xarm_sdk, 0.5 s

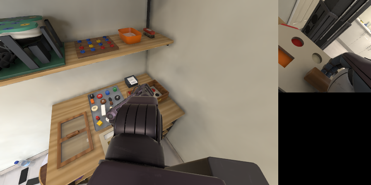R 204 -283 28, 1 0 -100, -59 81 -1, 33, tips 13 17 104, 20 62 105, 5 62 105, -9 35 55, -18 32 49. Base. Head -83 49. Camera 59 -81 753, 8 -65 -75, -99 -12 0
arm.set_servo_cartesian([203.9, -282.9, 27.9, -179.7, 0.1, -144.1])
arm.set_gripper_position(345)
arm.move_thumb(12.7, 16.5, 104.1)
arm.move_index(19.9, 61.6, 104.8)
arm.move_middle(5.2, 62.0, 104.9)
arm.move_ring(-8.7, 34.7, 54.6)
arm.move_little(-18.3, 32.3, 49.2)
base.move(0.0, 0.0, 0.0)
head.move(-83.0, 48.7)

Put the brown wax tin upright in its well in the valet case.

arm.set_servo_cartesian([203.3, -283.3, 99.6, -179.7, 0.1, -144.1])
arm.set_gripper_position(703)
arm.move_thumb(12.7, -0.5, 104.1)
arm.move_index(19.9, 78.6, 104.8)
arm.move_middle(5.2, 79.0, 104.9)
arm.move_ring(-8.7, 33.8, 55.4)
arm.move_little(-18.0, 32.4, 49.2)
base.move(0.1, 0.1, 0.0)
